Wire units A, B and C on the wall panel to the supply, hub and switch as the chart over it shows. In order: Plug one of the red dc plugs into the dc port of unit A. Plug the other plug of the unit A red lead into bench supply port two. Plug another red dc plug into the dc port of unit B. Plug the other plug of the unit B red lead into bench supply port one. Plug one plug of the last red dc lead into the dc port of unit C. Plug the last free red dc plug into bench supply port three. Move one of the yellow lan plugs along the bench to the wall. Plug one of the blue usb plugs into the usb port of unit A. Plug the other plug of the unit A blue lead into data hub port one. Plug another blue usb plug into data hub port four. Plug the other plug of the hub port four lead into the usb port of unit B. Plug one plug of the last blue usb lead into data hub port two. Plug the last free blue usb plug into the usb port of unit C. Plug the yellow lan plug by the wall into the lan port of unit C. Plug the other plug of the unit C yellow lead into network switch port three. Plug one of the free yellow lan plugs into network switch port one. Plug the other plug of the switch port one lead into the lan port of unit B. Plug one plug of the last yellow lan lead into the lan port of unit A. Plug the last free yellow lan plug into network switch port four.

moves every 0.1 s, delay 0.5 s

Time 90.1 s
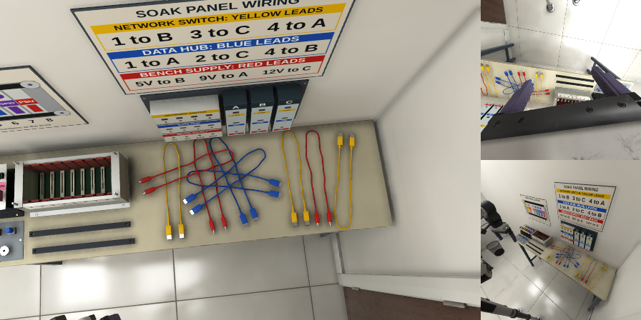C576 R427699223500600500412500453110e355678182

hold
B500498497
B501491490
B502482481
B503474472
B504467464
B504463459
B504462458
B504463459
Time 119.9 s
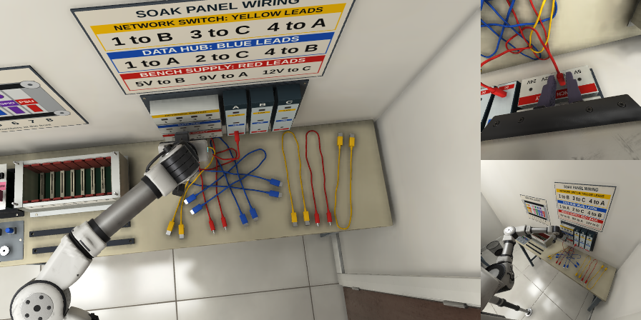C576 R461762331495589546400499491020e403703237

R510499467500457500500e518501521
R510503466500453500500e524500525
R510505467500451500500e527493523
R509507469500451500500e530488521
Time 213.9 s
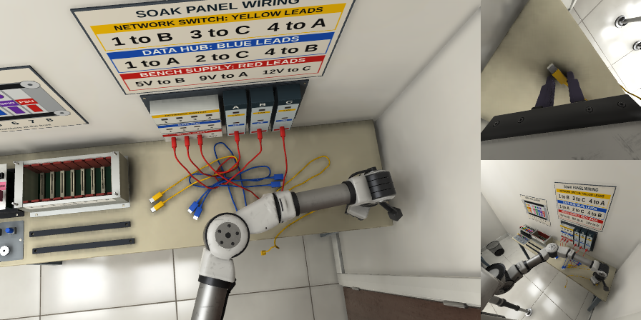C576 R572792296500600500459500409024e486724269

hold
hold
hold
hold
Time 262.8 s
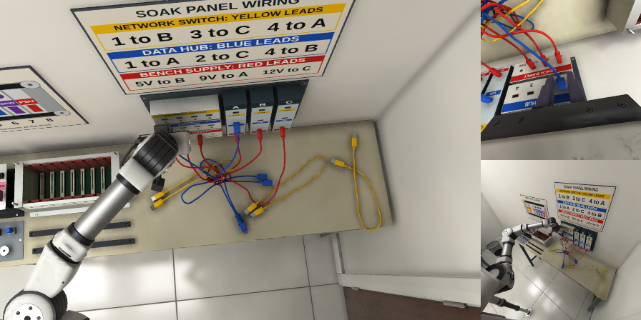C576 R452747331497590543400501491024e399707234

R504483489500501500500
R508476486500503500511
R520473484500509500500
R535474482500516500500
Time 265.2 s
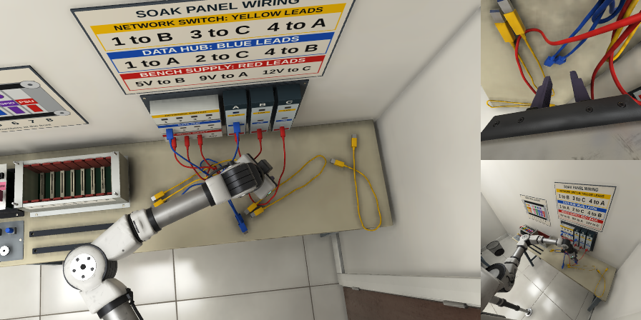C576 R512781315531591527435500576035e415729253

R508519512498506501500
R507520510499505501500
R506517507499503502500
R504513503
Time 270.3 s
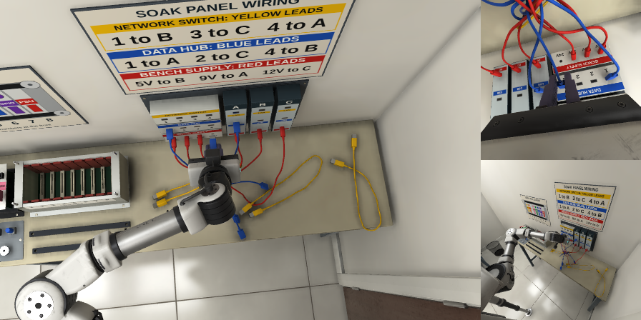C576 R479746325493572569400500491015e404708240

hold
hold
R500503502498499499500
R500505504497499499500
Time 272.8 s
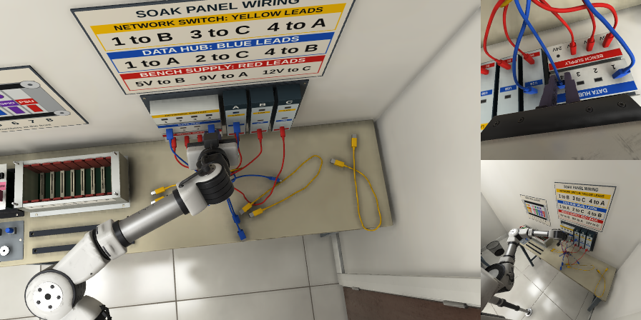C576 R478748333493573568400500490015e406710243

R500501500
R500501500500500500500
hold
hold
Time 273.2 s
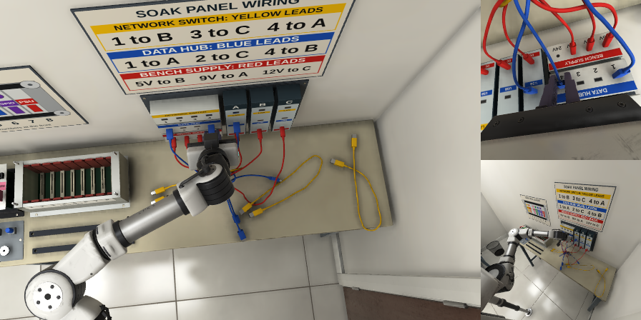C576 R478748333493573568400500490015e406710243

R501500500500500500510
R501500500500500500506
hold
R501500499
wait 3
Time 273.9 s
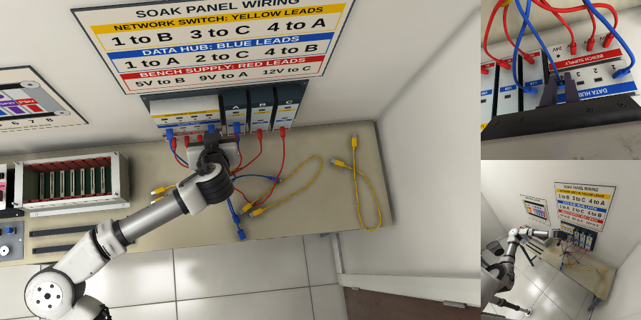C576 R478748333493573568401500490015e406710243

hold
R500500500500500500479
hold
hold
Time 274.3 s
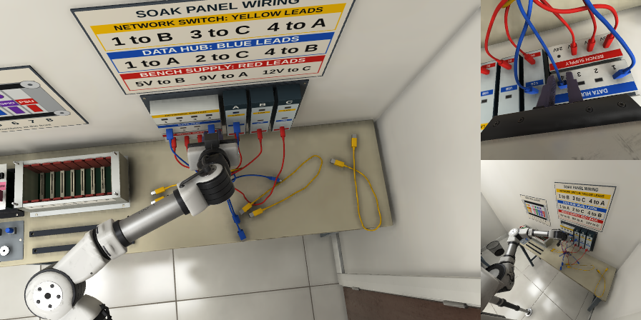C576 R478748333493573568401500490021e406709243

hold
hold
hold
R500501507502500500500
R498502513504500500500
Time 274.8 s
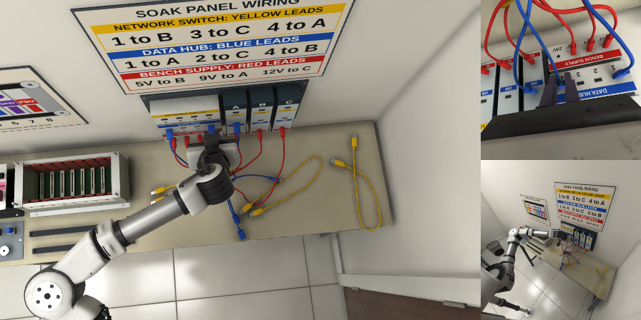C576 R478748333493573568401500490015e406709243

R498502515
R498502513
R499501508501499500500
R499501503500500500500
R500501501499500500500
R500501501
R500501501
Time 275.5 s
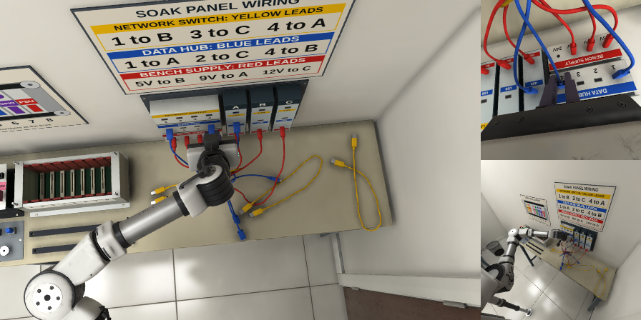C576 R478748333493572569400500490015e406710243

hold
hold
R500501501500500500510
R500501501500500500509
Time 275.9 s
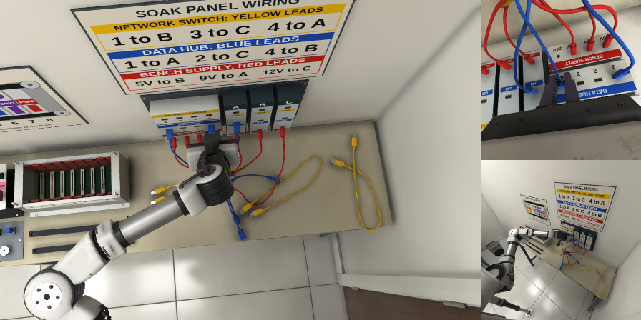C576 R478748333493573568401500490015e406709243

hold
hold
hold
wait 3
R500497496
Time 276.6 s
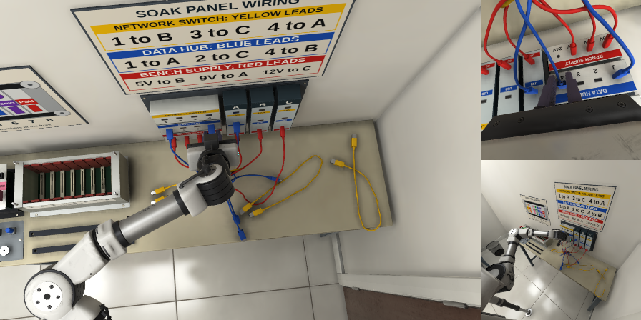C576 R478748333493573568401500490024e406709243

R501493491
R503487484499501500500
R507483479498504500506e495494493
R516486472495512500500
R527494468491522500500
R537508466487530501500
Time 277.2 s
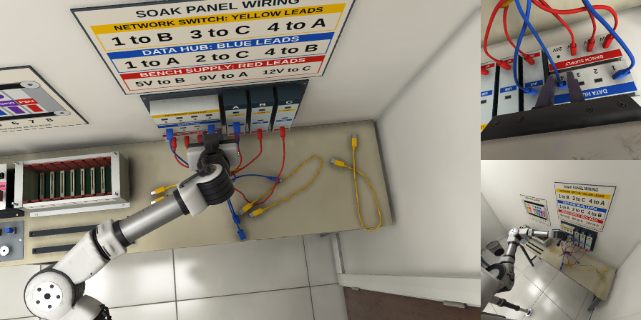C576 R478748332493573568401500490024e406709242

R543522467485536503500
R544535473486537505500e511523518
R540545481487534506500
R535553491489530506500
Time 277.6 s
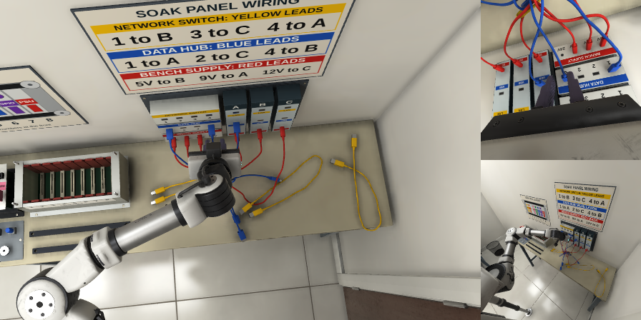C576 R481742324498575566400500498024e404707240

R529556500491526506500
R521552506494520505500
R515544508497514504500
R508531507499507502500
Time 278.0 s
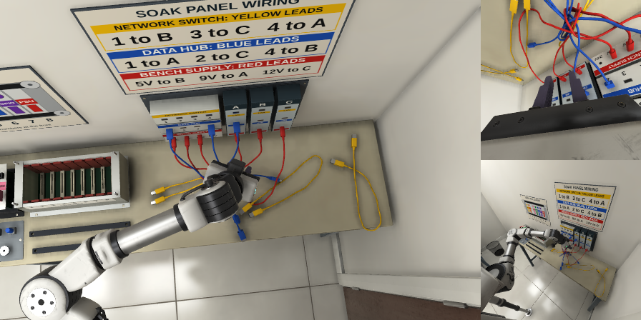C576 R498749310522586545410499544030e405712242

R504518504
R501507502500500500500
hold
hold
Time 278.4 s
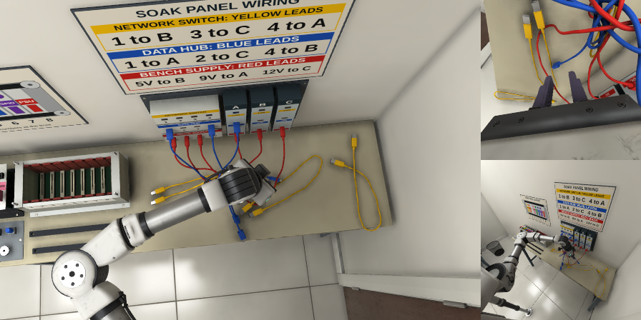C576 R510771309527593524432501574030e414722252

R499500500
hold
hold
R504504501499502501508
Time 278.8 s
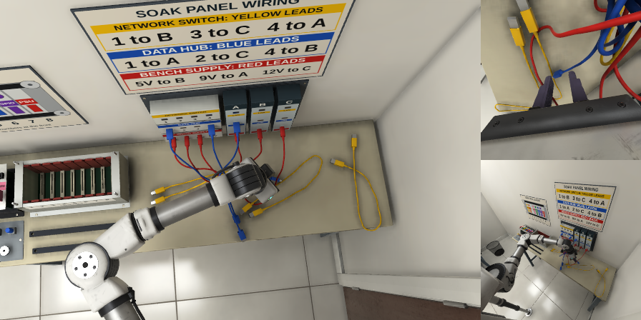C576 R512781311527594521437500578030e417727255

R508508502498504503500
R510512503497504503500
R509514504498503503500
R507516503
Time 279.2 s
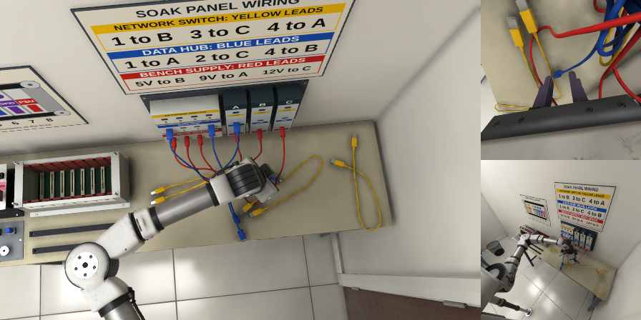C576 R512781311527594521437500578030e417727254

R505516503
R503514502
R502510501
R501506501
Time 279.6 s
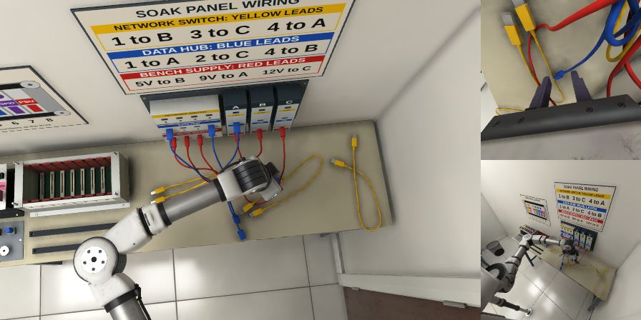C576 R515784312525595517441501581038e421727257

hold
hold
hold
R500499500500500500462
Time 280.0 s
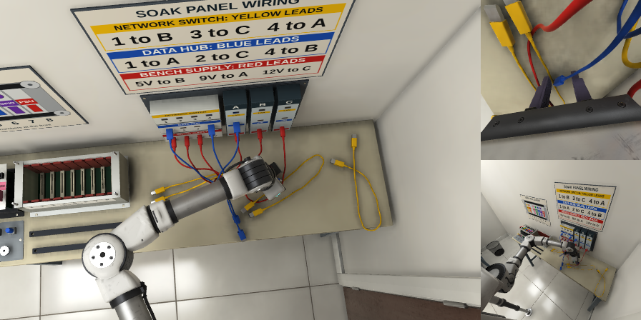C576 R517790313524596517442500581038e424730259

hold
hold
hold
hold
hold
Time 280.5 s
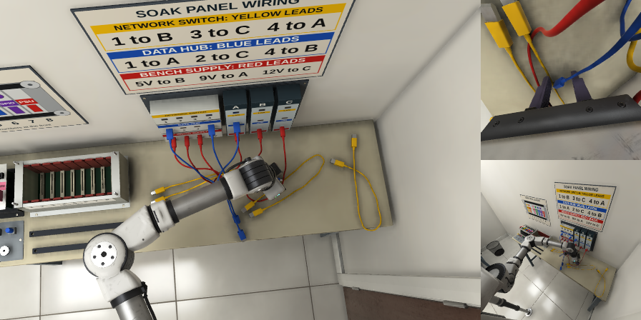C576 R517791313524596517442500581038e424730259

hold
hold
hold
hold
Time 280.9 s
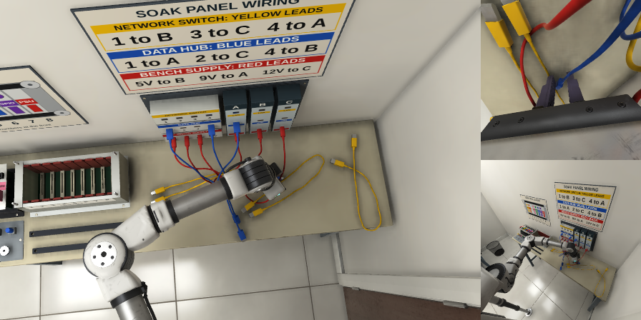C576 R517791313524596517442500581015e424730259

R498496499
R496491497
R494484491500499499500
R493479484501497499500
R493474478502493498500e481491488
R493470478503488496500e482489487
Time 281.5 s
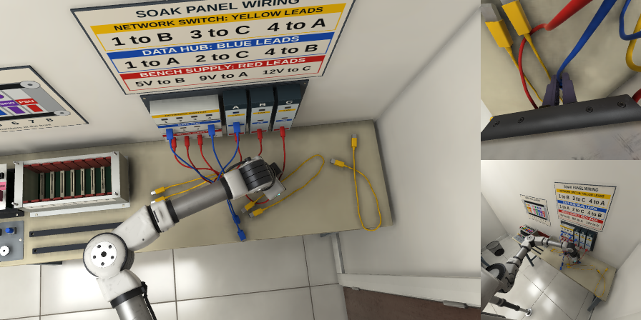C576 R517791313524596517442500581008e424730259

R491465489505483495500e483486487
R490463503507480496500e489479490
R490465514511480501500e500472497
R492473516515482509500e513468505
